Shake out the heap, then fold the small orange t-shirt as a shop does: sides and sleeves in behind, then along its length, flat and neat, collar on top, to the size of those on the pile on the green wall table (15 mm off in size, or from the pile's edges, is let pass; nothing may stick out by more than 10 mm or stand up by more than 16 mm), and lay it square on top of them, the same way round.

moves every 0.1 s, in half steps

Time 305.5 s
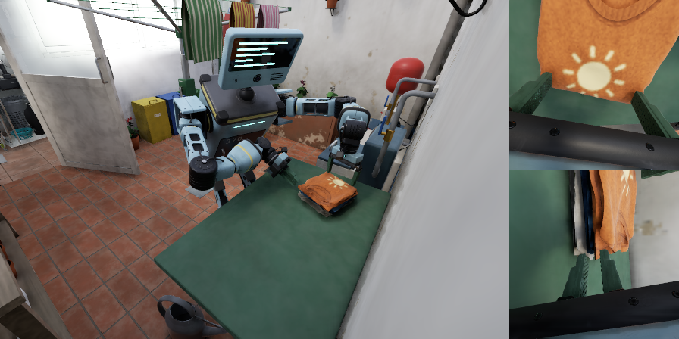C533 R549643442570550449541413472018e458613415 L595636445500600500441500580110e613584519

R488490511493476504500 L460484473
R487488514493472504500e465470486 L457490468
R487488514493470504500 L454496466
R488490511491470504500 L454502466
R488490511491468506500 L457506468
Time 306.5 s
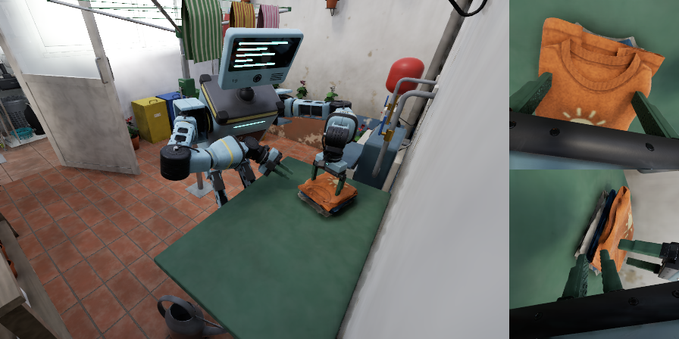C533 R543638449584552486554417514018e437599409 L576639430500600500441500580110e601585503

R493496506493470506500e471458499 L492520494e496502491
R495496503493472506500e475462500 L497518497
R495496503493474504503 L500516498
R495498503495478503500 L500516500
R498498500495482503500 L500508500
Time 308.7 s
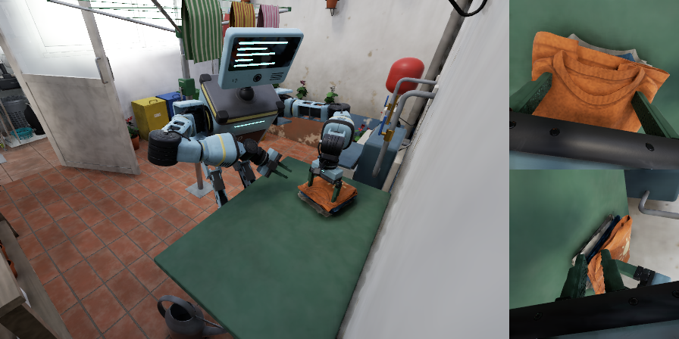C533 R541637450583556506550421536021e432586410 L573645428500600500441500580110e600587500

L495502497
L495500497
L497500497
hold
hold
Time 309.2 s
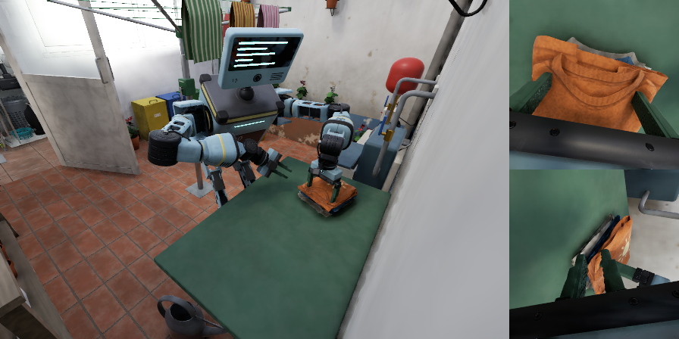C533 R541637450583556506550421536021e432586410 L572645428500600500441500581110e599588500

hold
hold
L500504500
hold
L500506500
L500506500
hold
hold
R500500500
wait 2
L498504499
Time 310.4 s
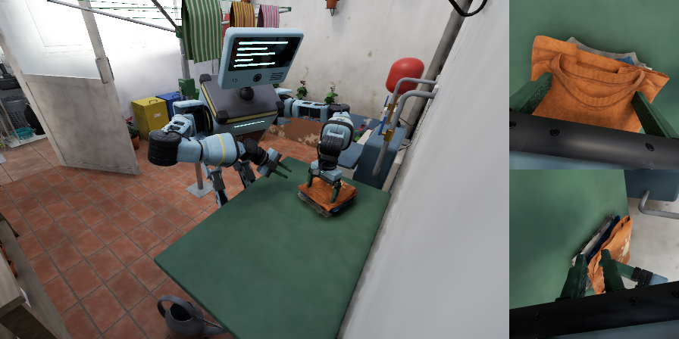C533 R541637450583556506550421536021e432586410 L572645428500600500441500580110e599588500

L497504497
L497504497
L495504497
L495504497500500500500
L495504495
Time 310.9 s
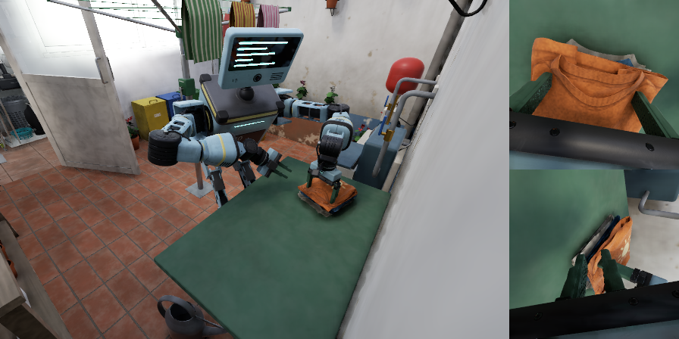C533 R541637450583556506550421536021e432586410 L572645427500600500441500581110e598588499

L495504495
L495504495
L495504495
L495504495
L493504496
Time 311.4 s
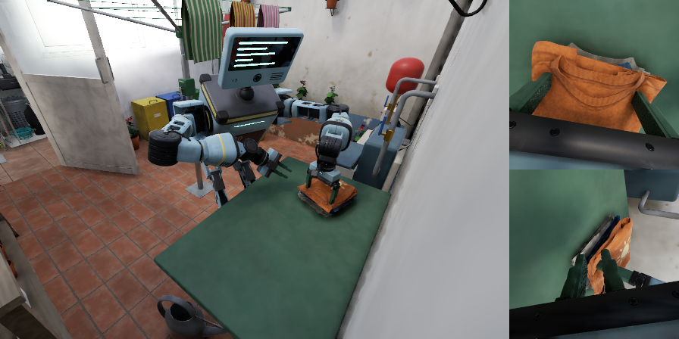C533 R541637450583556506550421536021e432586410 L571645426501600500441500580110e597588498

L493504496
hold
hold
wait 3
L500494500
L500484500
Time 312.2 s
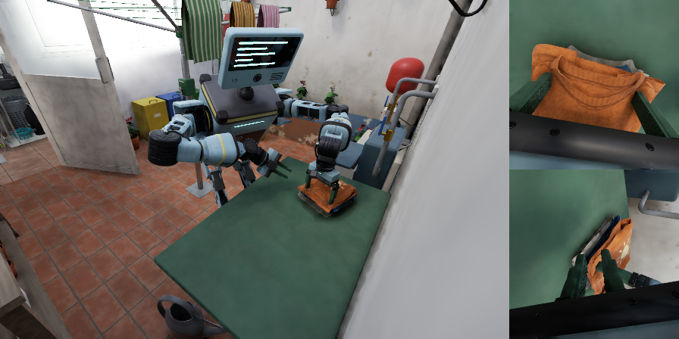C533 R541637450583556506550421536021e432586410 L570645426501600500441500581110e597588498

L500468500
L502454501
L512440507
L525434516
L535432524
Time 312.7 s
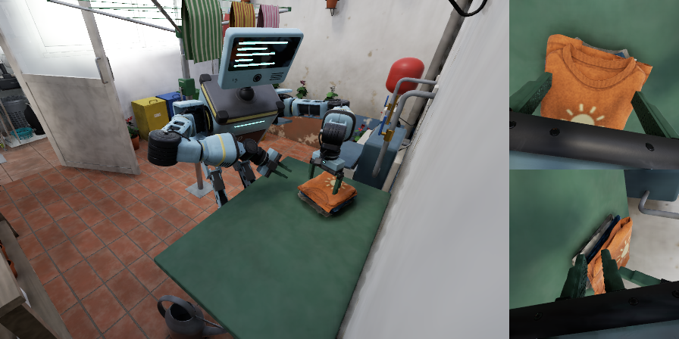C533 R541637450583556506550421536021e432586410 L573632428500600500441500580110e598582500

L545436530
L550444535
L555452537
L553466538e525480541
L548476535
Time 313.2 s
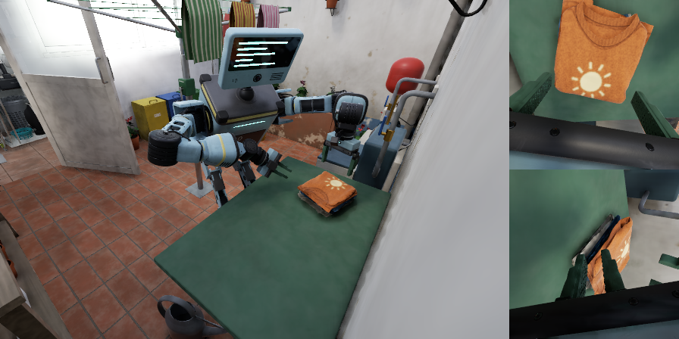C533 R541637450583556506550421536021e432586410 L586618437500600500441500581110e605575511

L536488528
L528492520
L515498511
hold
hold
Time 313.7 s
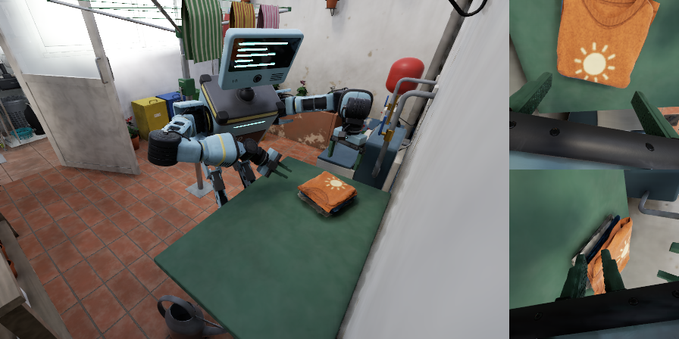C533 R541637450583556506550421536021e432586410 L592616442500600500441500581110e608575515

L490512492
L478524485
L465538476
L457546470
L452554467
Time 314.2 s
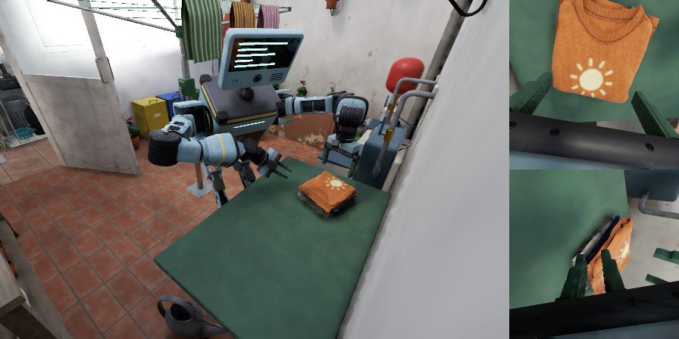C533 R541637450583556506550421536021e432586410 L585623437500600500441500581110e606578510

L454558466
L460556471
L465554476
L475548482
L482540488
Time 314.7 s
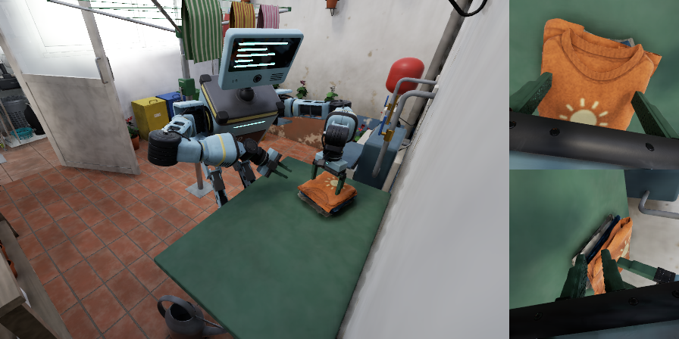C533 R541637450583556506550421536021e432586410 L575638430500600500441500580110e601585502

L490532492
L495528495
L498522499
L500516500
L500510500
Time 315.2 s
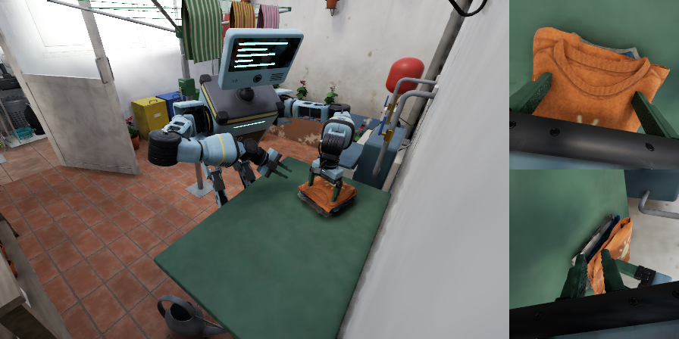C533 R541637450583556506550421536021e432586410 L574645429500600500441500581110e600588501

L500506500
hold
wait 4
L498504499
hold
L495504497
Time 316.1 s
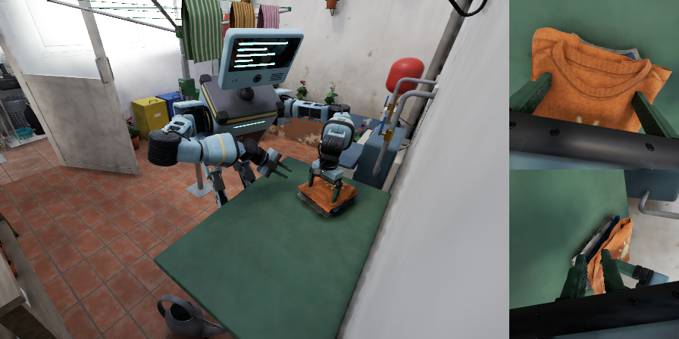C533 R541637450583556506550421536021e432586410 L574645428500600500441500580110e600589500

L495504495
L493504496
L493504496
L493504496
hold
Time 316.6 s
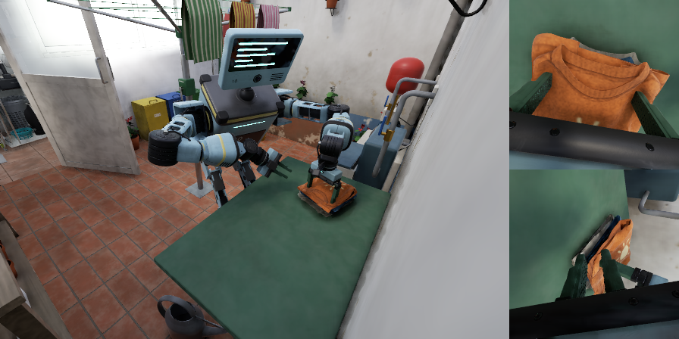C533 R541637450583556506550421536021e432586410 L572645427501600500441500581110e599589499

L495504497
hold
hold
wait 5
L498494500
L500484500500500502500
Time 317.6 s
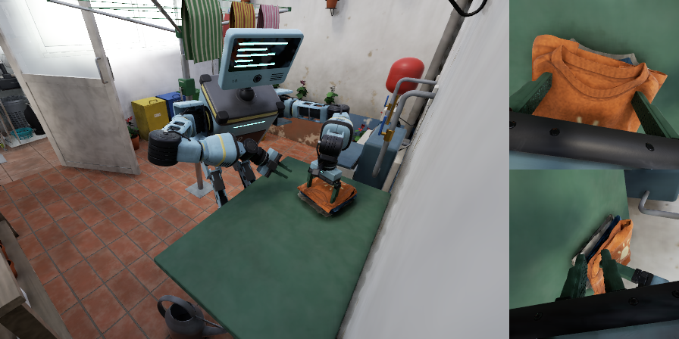C533 R541637450583556506550421536021e432586410 L572644427500600500441500581110e599588499

L500472500e499480502
L505462503
L515458511
L528464522
L540470529
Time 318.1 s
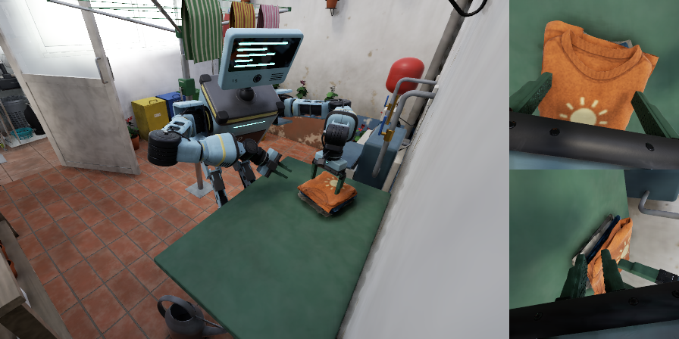C533 R541637450583556506550421536021e432586410 L576635430500600500441500581110e600583502

L548480535
L553488538
L554494540
L551502538
L546508536
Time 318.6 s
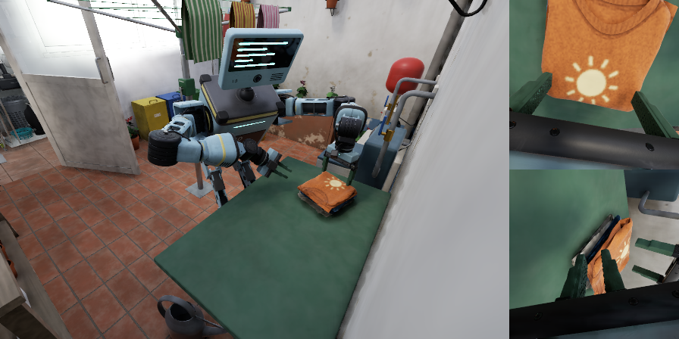C533 R541637450583556506550421536021e432586410 L590633441500600500441500581110e609583514

L538514527
L530518521
L518518514
L510516508
L503512503
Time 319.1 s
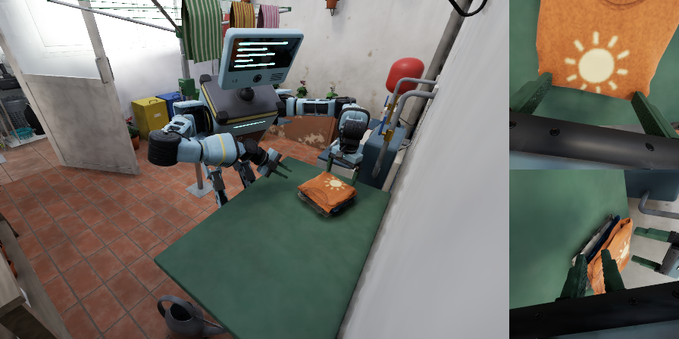C533 R541637450583556506550421536021e432586410 L596637445500600500441499581110e613585520

hold
L500500500
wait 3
L500504500
L500510500
L500516500
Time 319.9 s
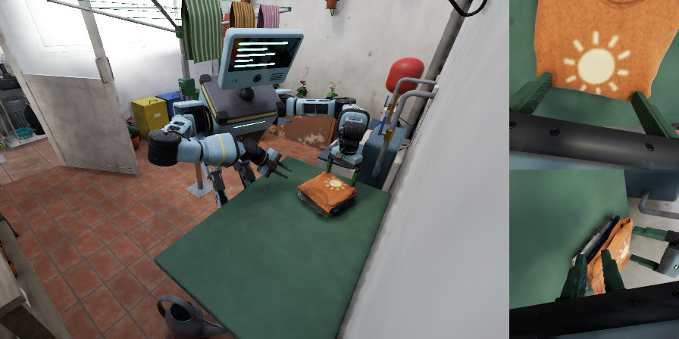C533 R541637450583556506550421536021e432586410 L596639445500600500441499581110e613586520

L500518500498500500500e503500505
L500518500
L502518501
L502516501
L500514502
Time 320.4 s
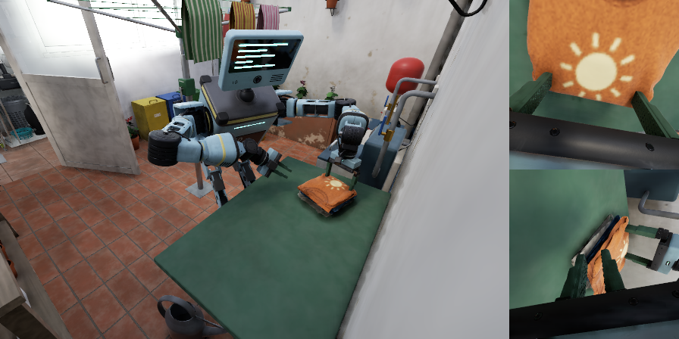C533 R541637450583556506550421536021e432586410 L596643445499600500441500581110e614587520

L500508500
hold
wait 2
L500502500
L500506500
hold
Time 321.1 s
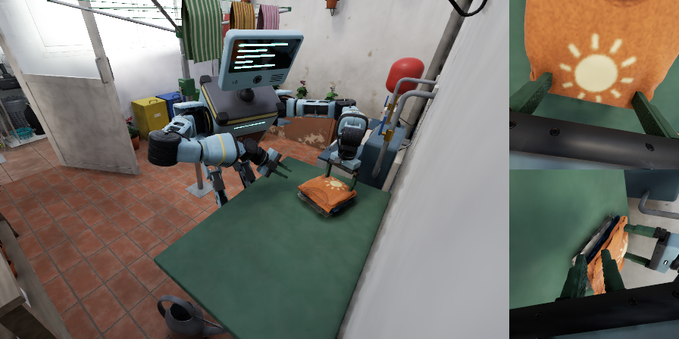C533 R541637450583556506550421536021e432586410 L596644445500600500441500581110e614588520

L500506500
L500506500
L500508500
hold
hold
L500508500
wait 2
L502508500
hold
L500510500
hold
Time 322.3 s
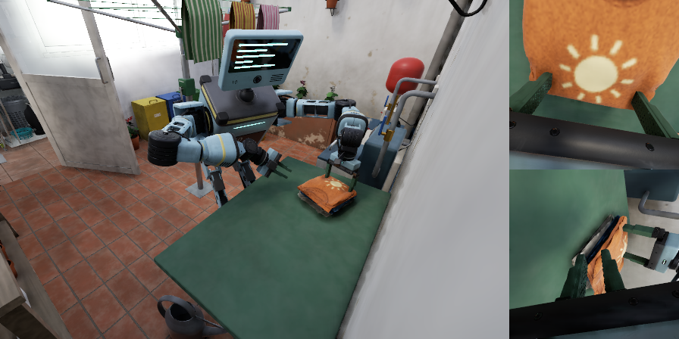C533 R541637450583556506550421536021e432586410 L596645445499600500441500581110e614588520

hold
L500496500
L500490500501500498500
L500476498
L497458497
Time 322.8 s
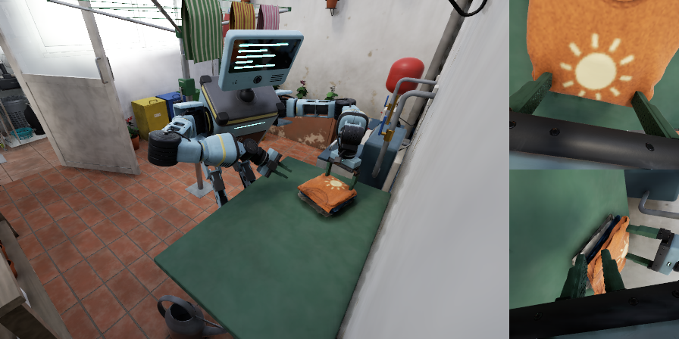C533 R541637450583556506550421536021e432586410 L596642445500600500441500581110e614587520

L492438494
L485428489
L474420480
L464420474
L455422468
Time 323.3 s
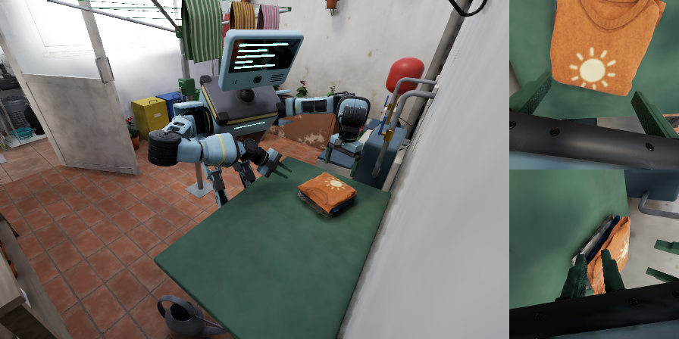C533 R541637450583556506550421536021e432586410 L589621440500600500441500581110e609579515

L451426463
L446432460e449456455
L444440459
L447448462
L452458465
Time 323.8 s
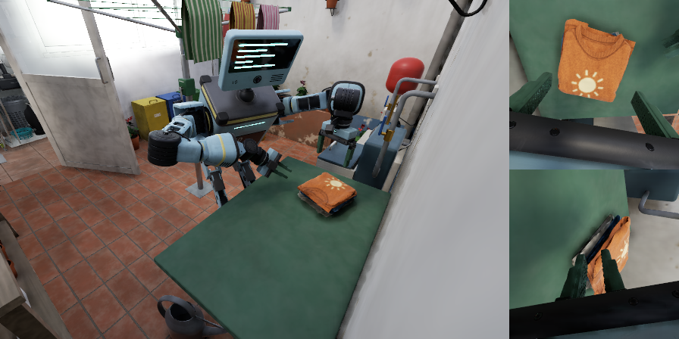C533 R541637450583556506550421536021e432586410 L575604430500600500441500581110e596569503

L459466467
L466474474
L475484482
L482490488
hold
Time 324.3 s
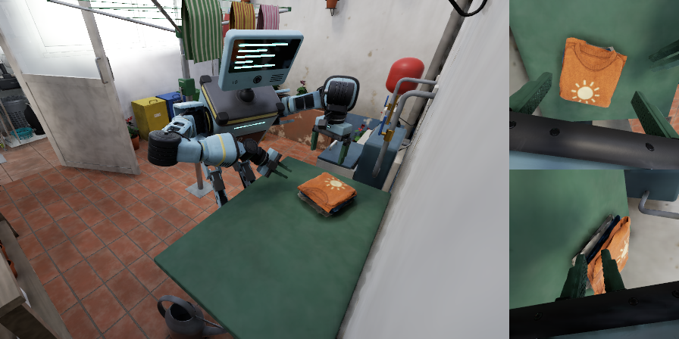C533 R541637450583556506550421536021e432586410 L568599424500600500441500581110e586566496

L497498497
hold
hold
R491492498499498502507 L504498515
R480482495495500505515 L508496531
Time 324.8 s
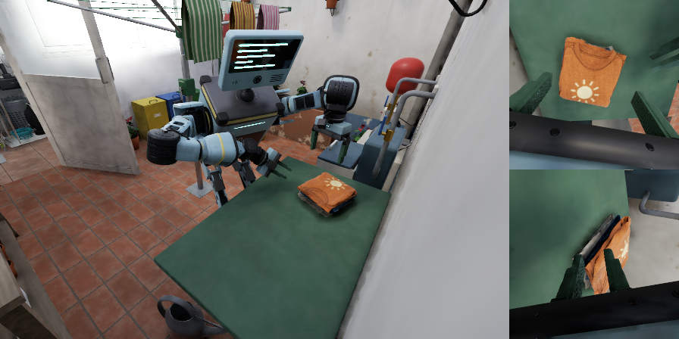C533 R540636450582557506551422537034e431585410 L568599426500600500441500581110e586566497

R474472494494500508500 L513494542
R471470491494500510508 L512494546
R468468488492500510500 L513494552
R465466486492500510507e466446519 L514492556
R461464485491500513500e461466516 L515492560
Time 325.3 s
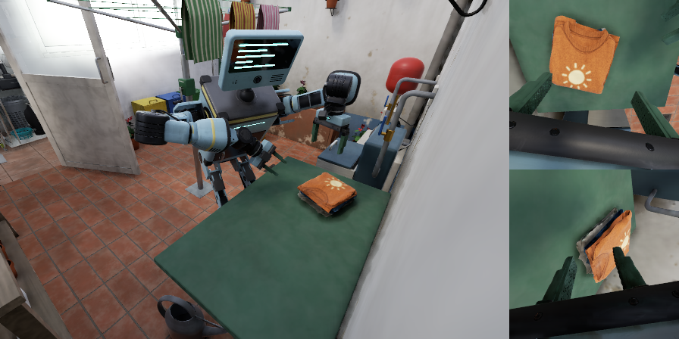C533 R531627447577564502558430542051e424571414 L572597440500600500441501581110e597565507

R459464484491500513508e457488511 L516492562
R458464480491500513500e457500509 L518492563
R457464478491500515508e456510505 L519490565
R457466476491500515500e462518504 L517492566
R456466474491500513507e464522503 L516490564
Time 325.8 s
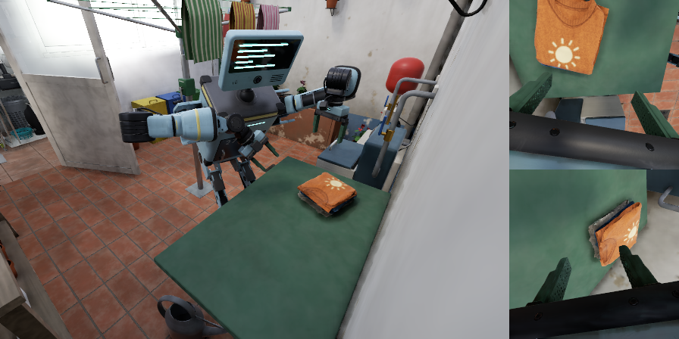C533 R519617442568573497566441547073e412572416 L576595457500600500441501581110e607565521

R458468474491500513500e470518504 L515492560
R460470473493502512508e470510506 L514492556
R462472475492502510500e473506507 L514492554
R465474476492500510508e477506506 L513494550
R470480479494500510500 L511494543
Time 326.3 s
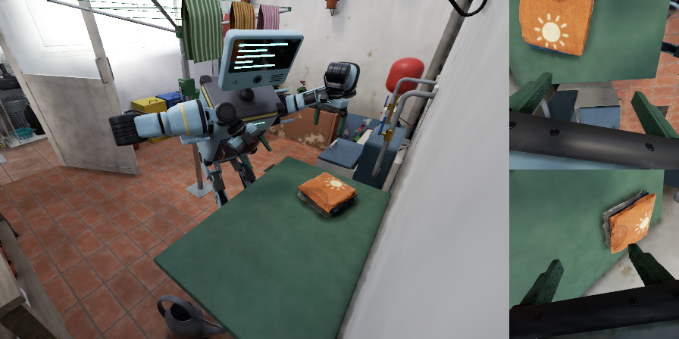C533 R509610435560579491571452551090e403575418 L580593472500600500441501581110e613566534

R475484482496500507500 L508496533
R485490489 L505498519
hold
hold
hold
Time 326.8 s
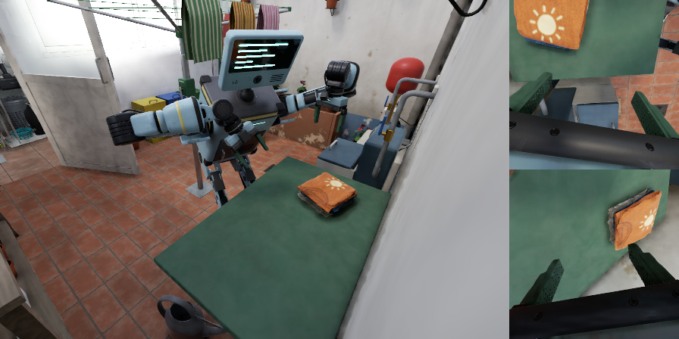C533 R506608433558581490572454552090e401575419 L581592475500600500441500581110e614566538

R500500500
hold
hold
hold
hold
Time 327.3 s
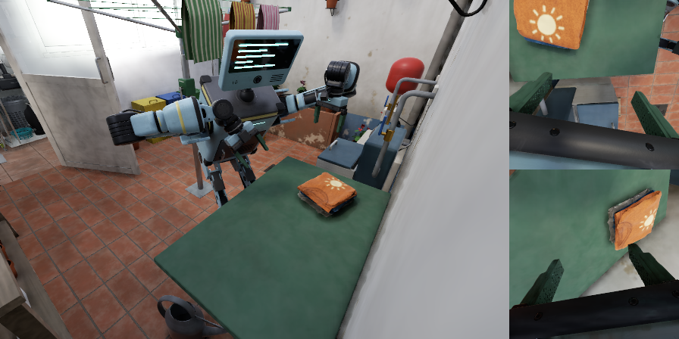C533 R506608433558581490572454552090e401575419 L581592475500600500441500581110e614566538

hold
hold
hold
hold
hold
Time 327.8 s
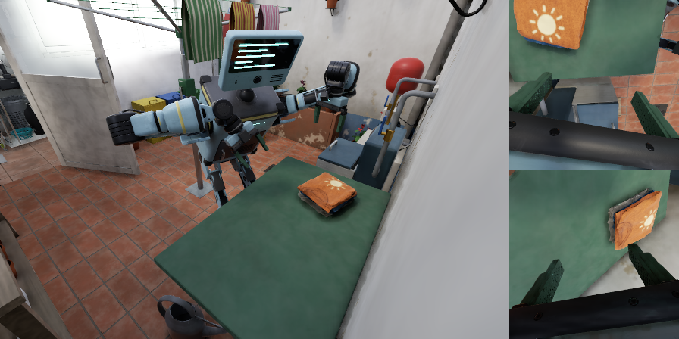C533 R506608433558581490572454552090e401575419 L581592475500600500441500581110e614566538

done
